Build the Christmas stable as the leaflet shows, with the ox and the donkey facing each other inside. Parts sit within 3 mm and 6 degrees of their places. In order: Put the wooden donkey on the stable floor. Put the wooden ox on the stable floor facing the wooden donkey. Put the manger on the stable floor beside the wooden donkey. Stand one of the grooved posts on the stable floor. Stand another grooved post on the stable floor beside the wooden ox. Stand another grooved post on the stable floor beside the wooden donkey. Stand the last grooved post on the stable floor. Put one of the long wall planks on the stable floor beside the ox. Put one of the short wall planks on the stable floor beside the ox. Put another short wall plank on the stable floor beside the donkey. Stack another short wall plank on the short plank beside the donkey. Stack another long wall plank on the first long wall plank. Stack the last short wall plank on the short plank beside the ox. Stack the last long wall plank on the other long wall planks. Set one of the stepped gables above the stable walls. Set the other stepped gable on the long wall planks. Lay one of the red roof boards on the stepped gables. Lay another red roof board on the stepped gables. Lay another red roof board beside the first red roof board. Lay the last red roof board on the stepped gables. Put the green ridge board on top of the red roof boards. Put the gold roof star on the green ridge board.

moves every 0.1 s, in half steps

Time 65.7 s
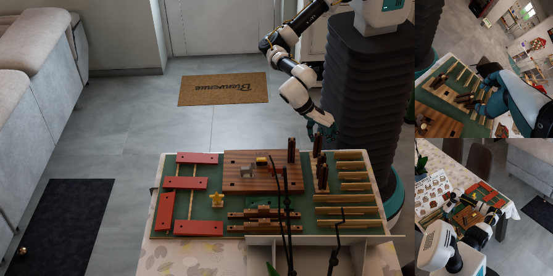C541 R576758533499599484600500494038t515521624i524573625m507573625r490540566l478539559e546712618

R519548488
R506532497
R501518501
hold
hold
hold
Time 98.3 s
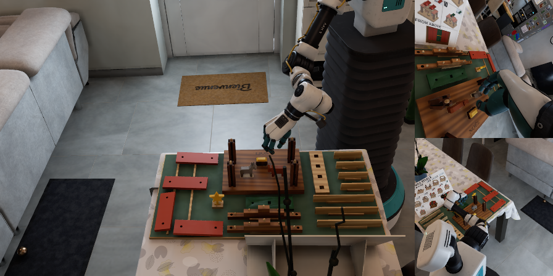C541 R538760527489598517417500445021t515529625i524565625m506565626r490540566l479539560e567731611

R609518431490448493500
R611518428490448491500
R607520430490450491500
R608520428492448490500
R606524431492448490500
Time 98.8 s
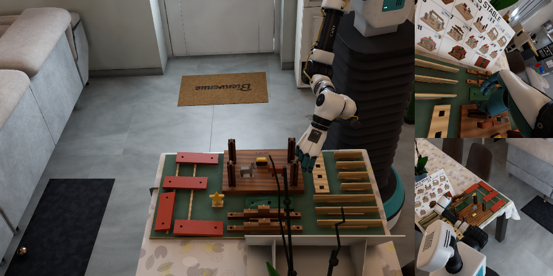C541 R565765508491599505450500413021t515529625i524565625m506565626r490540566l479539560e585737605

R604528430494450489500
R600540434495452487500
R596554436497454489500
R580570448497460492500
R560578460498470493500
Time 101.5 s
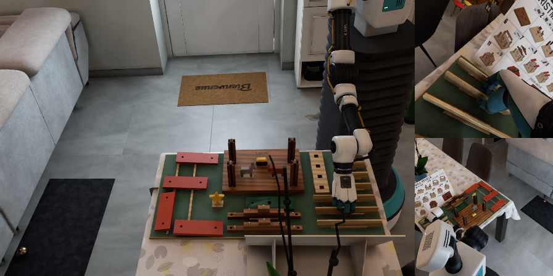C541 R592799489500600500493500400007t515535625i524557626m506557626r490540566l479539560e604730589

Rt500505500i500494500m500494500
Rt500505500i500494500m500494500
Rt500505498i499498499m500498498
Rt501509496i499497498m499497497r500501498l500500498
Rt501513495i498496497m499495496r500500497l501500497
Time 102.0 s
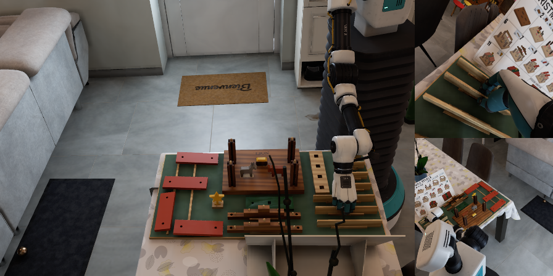C541 R592799489500600500493500400003t515537625i524554626m507555626r490540565l479539559e604730589

hold
Ri498494497m500493497r500500497l501501497
R502492504i499494498r500500497
R502480504l500500498
R501470501r500500497l500500498
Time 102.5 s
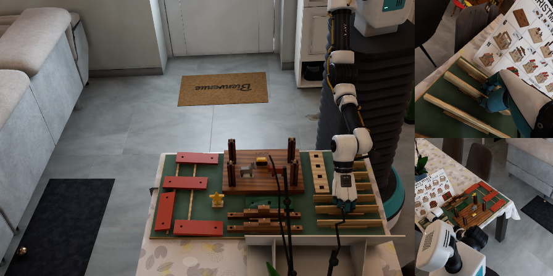C541 R592798489500600500493500400002t515538624i524555625m507555626r490540561l479540555e604731590

R501466501
R500470503m499494497r500501497l500501498
R500480503
hold
Rr499501499l500501498
hold
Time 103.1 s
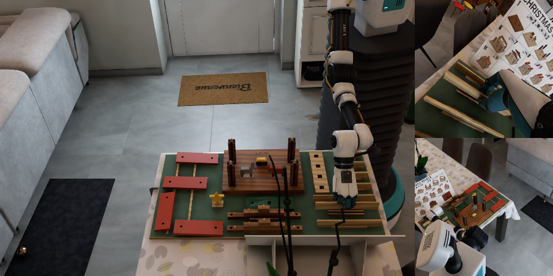C541 R592793489500600500493500400002t515538624i524554625m506554625r490541557l479541552e603732591

hold
Rr500501499
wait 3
R496468504
R490440508
R471414517
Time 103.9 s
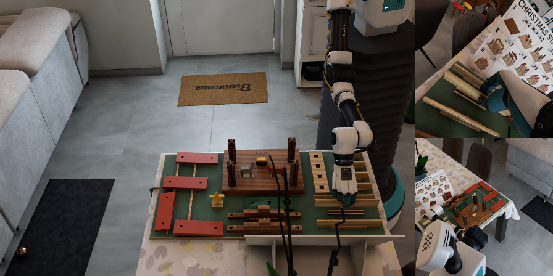C541 R591788489500600500493500400002t515538624i524554625m506554625r490542556l478541551e602733593

R452408529
R427408539500500503500
R413418545
R403432550
R396440555499498501500
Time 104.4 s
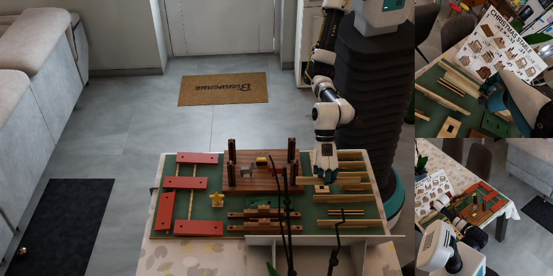C541 R573768498499600500493500400002t515538624i524554625m506554625r490542556l478541551e583733601

R392450559
R392454559
R391458558499500501500
R391464558
R391472558500500503500
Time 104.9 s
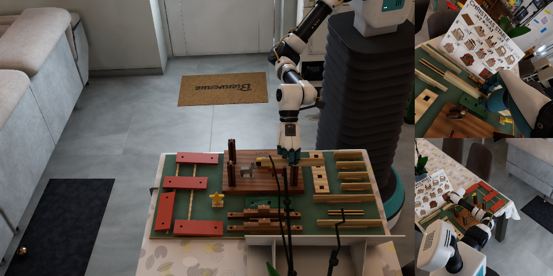C541 R545758513497600498494498400002t515538624i524554625m506554625r490542556l478541551e551719618

R395480556
R410496548
R431512537499500501500
R459524522
R478528512
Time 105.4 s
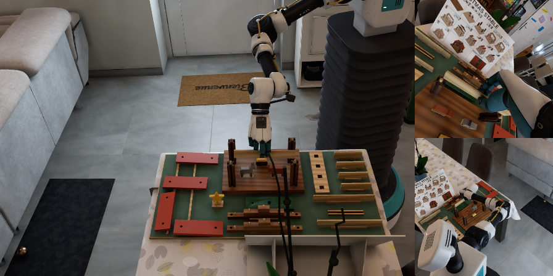C541 R524759523496600498494498400002t515538624i524554625m506554625r490542556l478541551e535698628

R495520506
R500508503
R501500501
hold
hold
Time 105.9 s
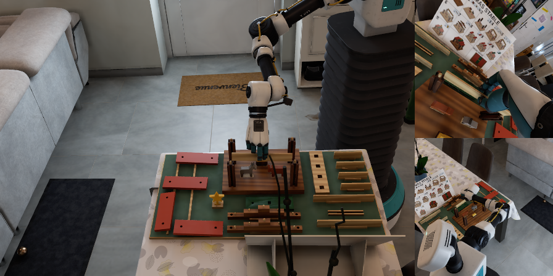C541 R523762523496600498494498400002t515538624i524554625m506554625r490542556l478541551e537701628

R503496503
hold
hold
R503498500
R503500500500498500500
R504504501
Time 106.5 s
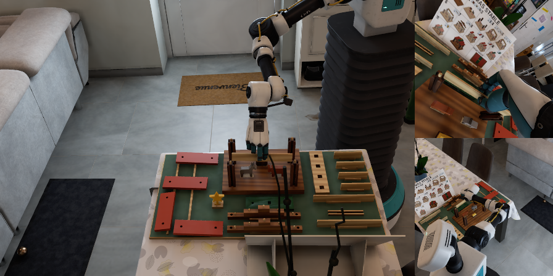C541 R523763523496600498494498400002t515538624i524554625m506554625r490542556l478541551e537701628

R504504501
R504506501
R501506501
R504504501
R506502503
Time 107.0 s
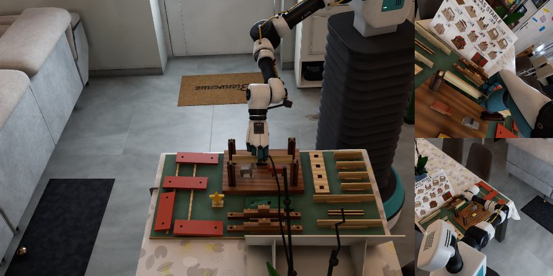C541 R523765523496600498495498400002t515538624i524554625m506554625r490542556l478541551e538704628

R507500501
R506500503501500499500
R504500501500500497500
R501502501500500494500
R499502501500500494500
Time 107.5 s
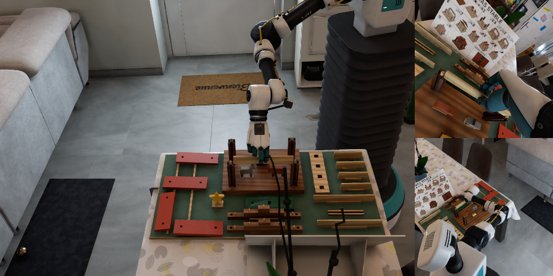C541 R524766523498600498495498400002t515538624i524554625m506554625r490542556l478541551e539705627

R500504500500500494500
R499508501
R500512503
R500508503
hold
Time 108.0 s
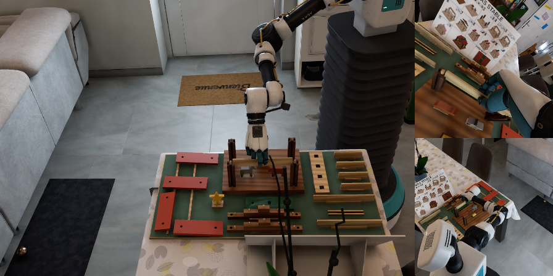C541 R523769523501600498495498400002t515538624i524554626m506554625r490542556l478541551e540707627

hold
hold
R501516501
R503540500
R504558501
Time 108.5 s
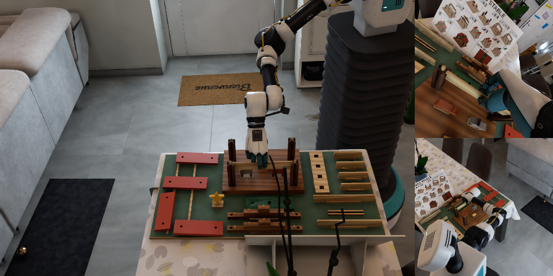C541 R523773523501600498495498400002t515538624i524554626m506554625r490542556l478541551e542711626

R503562500t502510497i498493497r500501499
R503564500
R504560501
R503550503
R501538501
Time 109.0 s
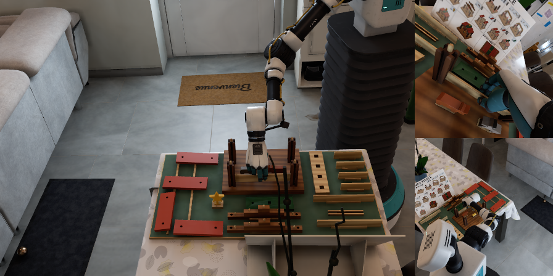C541 R523789523501600498495498400002t515537624i523554625m506554625r490543556l478541551e551721621

R501524501
R501512501
R503504503
hold
hold
hold
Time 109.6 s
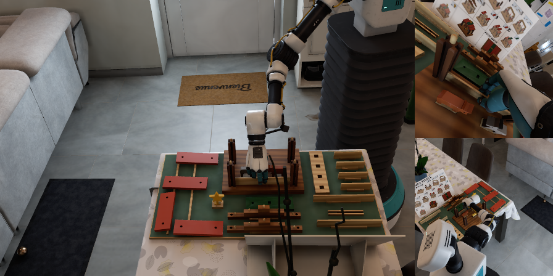C541 R523793523501600498495498400003t515537624i524555626m507554626r490543556l478541551e554723620

hold
Rt500506498i500497499m500497499
Rt501500500i500500501m500499500
R501496501t500498500i500502500m500502500
Rt500496500i500504500m500504500
Rt500495500i500505499m500505500
Rt500497500m500505500r500500501
Ri500503500r500499502l501498503
R504494501r500498506l500498505
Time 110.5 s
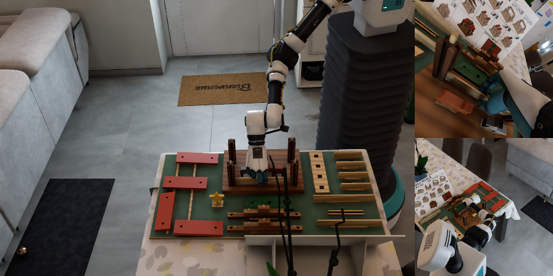C541 R523793523501600498495498400013t515532624i524560625m506560625r490543557l479541551e554723619

Rm500501500r500499504l500499504
Rr500497504l500499506
R501480501r500498504
R501454501
R504424501
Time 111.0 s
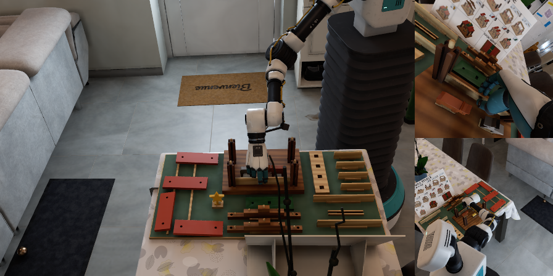C541 R523789523501600498495498400014t516532624i524561625m507561625r490539564l478539559e552721621

R513402501r500501501
R533390500r500501501
R557392497r500501501
R582410496r500500501
R604432492
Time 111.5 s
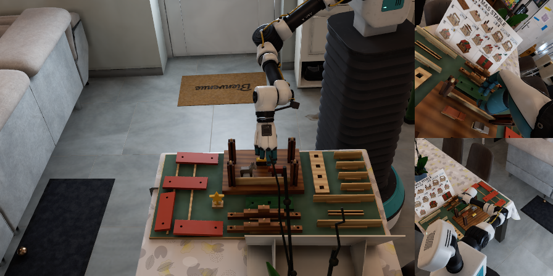C541 R533765523500600498495498400014t516532624i524561625m507561625r490540565l479539559e540707628

R623454490
R633476488503500500500
R637490486
R637498486
R637504486
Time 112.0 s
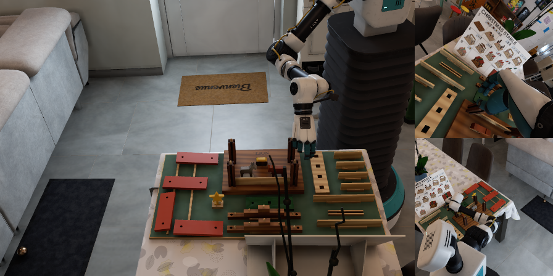C541 R562759520500600499494499400014t516532624i524561625m507561625r490540566l479539559e557727623

R635508488500502500500
R634518489t499497500i500504500m500504500
R631532489501500501500
R621552491m500503500
R607570492
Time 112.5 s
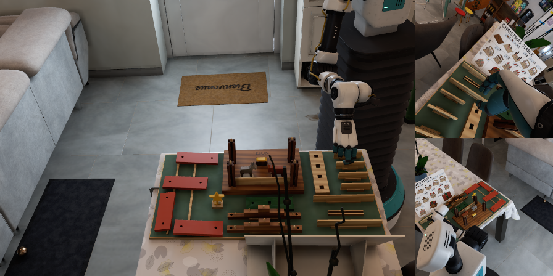C541 R598766516500600499494499400020t515529624i524564625m507565625r490540566l479539559e597745616

R583586495
R555596496500502500500
R530588500
R514566502
R507540501
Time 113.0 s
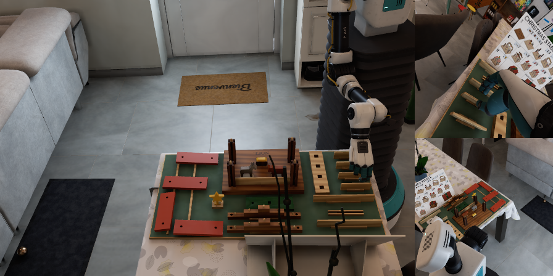C541 R611788515500600500493500400021t515529624i524565625m507565625r490540566l479539559e612747619

R503518500
R501504501
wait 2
R501496501
hold
R501500501
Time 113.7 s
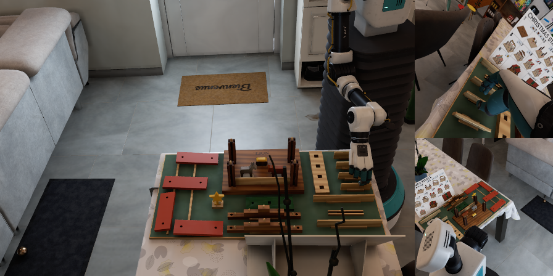C541 R611791515500600500493500400021t515529624i524565625m507565625r490540566l479539559e612747619

R503514500500498500500
R501530499503498500500
R501538499
R500536500
R501522501
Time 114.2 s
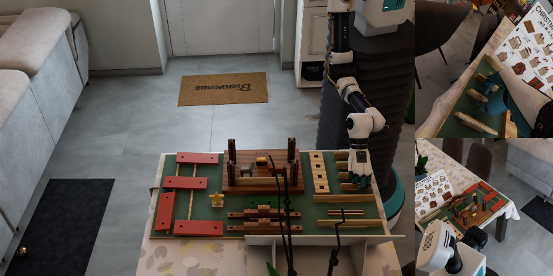C541 R611798515500600501494501400021t515529624i524565625m507565625r490540566l479539559e612747618

hold
hold
Rt500506500i500495500m500495500
hold
Ri500495500m500494500
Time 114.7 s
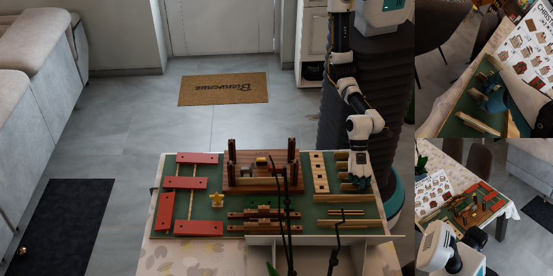C541 R611799515500600501494501400014t515533625i524561625m507562626r490540566l479539559e612747618

Rt500505500i500495500m500494500
Rt500505500i500495500m500494500
Ri500495500m500494500
Rt500503500i500495500
Ri500499500m500498499
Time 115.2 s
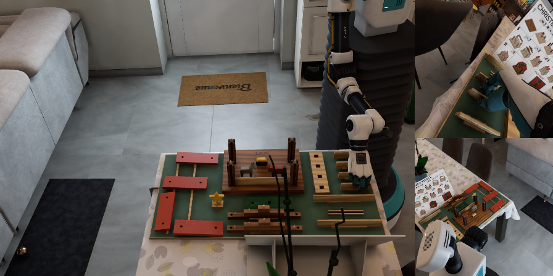C541 R611799515500600501494501400004t515537625i524555626m507555626r490540566l479539559e612747618

Rt501508498i499498499m499497498
Rt501512496i499497498m499495497r500500497l501501498
Rt502514495i499495498m499494497
Rr500500497l501501497
R501494501i498493498m500492497r500500497
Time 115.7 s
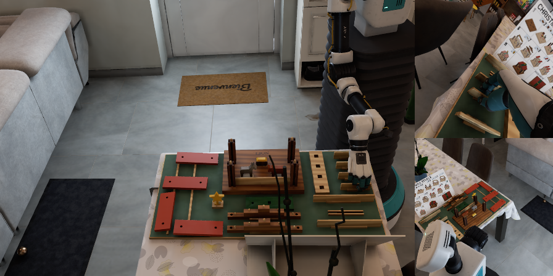C541 R611799515500600501494501400002t515539625i524556626m506555626r490540563l479540557e612747618

R501482501t501512496r500500497l500500498
R501472501r500500497l500500498
R501468501
R501472501r500501497l500501498
R501480501
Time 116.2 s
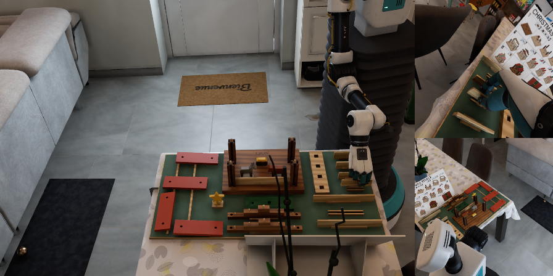C541 R611794515500600501494501400001t515538625i523555626m507554626r491540559l479540554e612747618

R501490501
Rr499501498l500501498
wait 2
Rr500502499
R500492503
R499470504500498500500
R493442505500494500500
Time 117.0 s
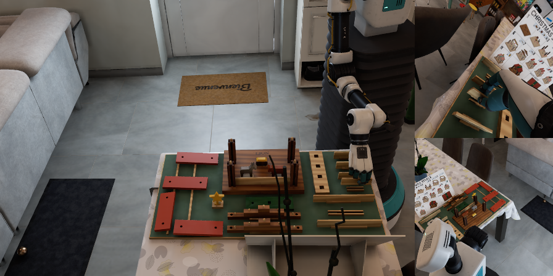C541 R611792515500600501494501400001t515538625i523555626m507554626r490543556l478542551e611747619

R481416509499484501500
R465404517499472501500
R447410525499458501500
R436424531499450501500
R431442535499444504500
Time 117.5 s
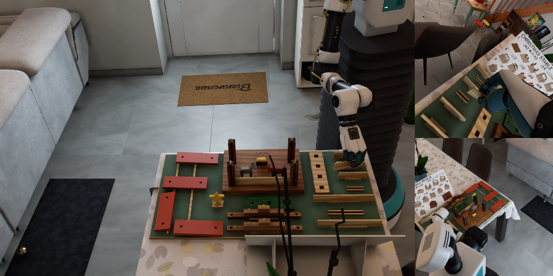C541 R602773519499600499517500401001t515538625i523555626m507554626r490543556l478542551e592745620

R431454535499444504500
R432462533499444501500
R434466534499444501500
R432468533497444500500
R432470533497446500500
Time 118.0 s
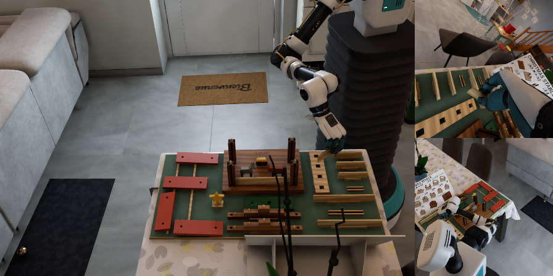C541 R583762528496600496565499424001t515538625i523555626m507554626r490543556l478542551e554725624

R434470532499448499500
R434470532497448500500
R433472529497448500500
R436476529497450500500
R435482530499450499500
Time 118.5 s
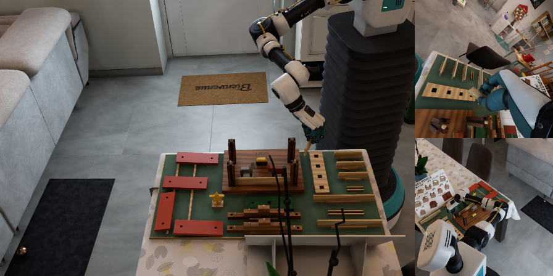C541 R566756535498600492592499460001t515538625i523555626m507554626r490543556l478542551e536698625

R436492529499452499500
R445506525497458497500
R456520522497464500500
R472530515500476500500
R488534508500488500500
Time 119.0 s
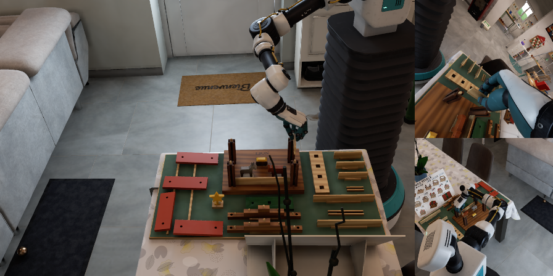C541 R554759541502599490600497493001t515538625i523555626m507554626r490543556l478542551e538699622

R497524503500496500500
R500510503
hold
hold
hold
R503498500
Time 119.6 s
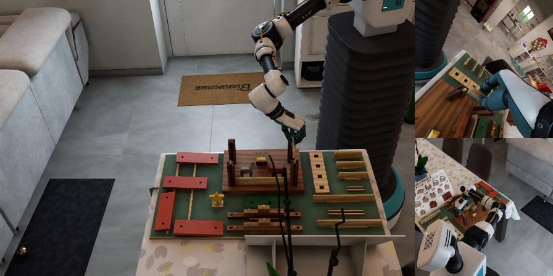C541 R553763541503599490600497495001t515538625i523555626m507554626r490543556l478542551e539703621

Rt500512496i500494498m499493496
R504502498
R503504500
R503506503
R503506503
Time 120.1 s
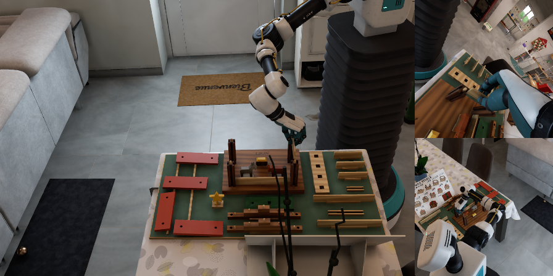C541 R553764541503599490600497495001t515538625i525555626m507554626r490543556l478542551e540704621

R502504504
R502502504
R503500506
R503500506501500499500
R501500501506500500500
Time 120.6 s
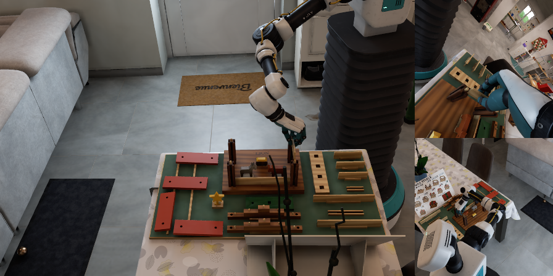C541 R553766542503599490600497495001t515538625i525555626m507554626r490543556l478542551e540704621

R501500496511500499500
R503502494513500501500
R503502497511500499500
R504508498
R503512500
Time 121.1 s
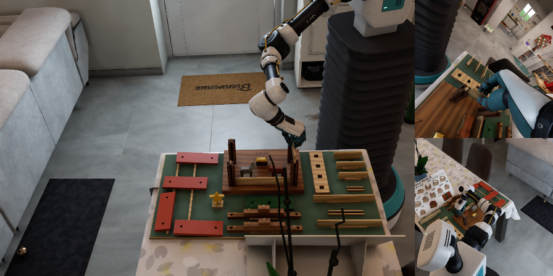C541 R553767541504600499600496494001t515538625i525555626m507554626r490543556l478542551e545710616

R503508500
hold
hold
hold
R501518501
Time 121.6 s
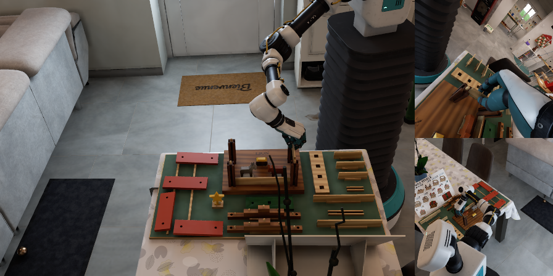C541 R553769541503600499600496494001t515538625i525555626m507554626r490543556l478542551e546711615

R501540501
R503558503
R501562501
R503564503
R503560503
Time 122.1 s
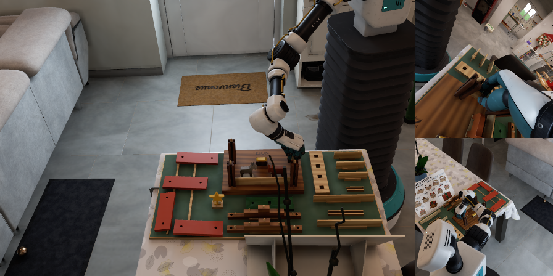C541 R553785541504600499600496494001t515538625i525555626m507554626r490543556l478542551e554718612

R503550503
R501538501
R503524500
R501512501
R503504503
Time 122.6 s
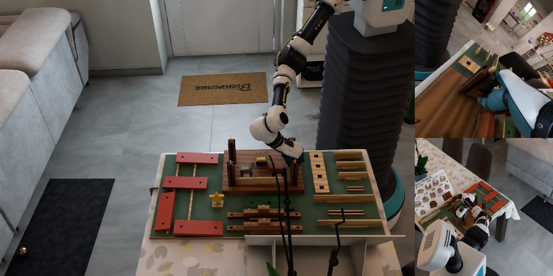C541 R553793540504600499600496494001t515538625i525555626m507554626r490543556l478542551e559721607

hold
hold
Rt501506498i499497499m499496498
Rt501500500i500501500m500499500
Rt500498500i500502500m500502500
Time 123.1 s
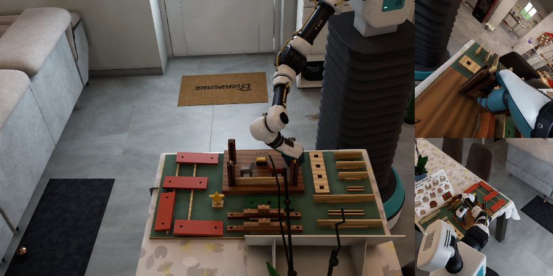C541 R553793541504600499600496494003t515537625i525555626m507555626r490543556l478542551e559721607

Rt500496500i500504500m500505500
Rt500494500i500507500m500508500r500499502l500499501
Ri500505500m500506500r500497503l500498504
Rt500498500i499503500m500503500r500498506l500499503
Rr500499504l501499505
